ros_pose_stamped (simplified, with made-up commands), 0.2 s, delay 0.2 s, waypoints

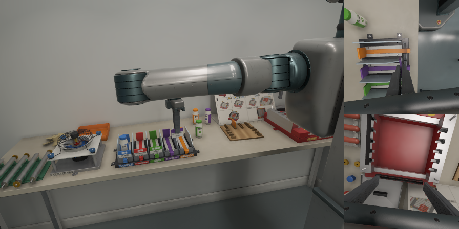R 603 -299 169, 0 0 -100, 0 100 0, 128. L 375 493 147, 0 -1 -100, -99 -11 0, 4. Base. Camera -518 654 601, 91 -14 -38, -18 -98 -6
right_pose: {position: {x: 0.6029, y: -0.2991, z: 0.1694}, orientation: {x: 0.000, y: -1.000, z: 0.000, w: 0.001}}
right_gripper: {position: 0.1280}
left_pose: {position: {x: 0.3746, y: 0.4932, z: 0.1470}, orientation: {x: 0.745, y: -0.667, z: 0.002, w: 0.004}}
left_gripper: {position: 0.0037}
base: {forward: 0.0000, left: 0.0000, turn_left: 0.000}

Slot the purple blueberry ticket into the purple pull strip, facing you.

right_pose: {position: {x: 0.6033, y: -0.3002, z: 0.1688}, orientation: {x: 0.000, y: -1.000, z: 0.000, w: 0.001}}
left_pose: {position: {x: 0.3596, y: 0.5323, z: 0.1031}, orientation: {x: 0.726, y: -0.688, z: -0.001, w: 0.002}}
left_gripper: {position: 0.0000}
base: {forward: 0.0001, left: -0.0001, turn_left: -0.001}
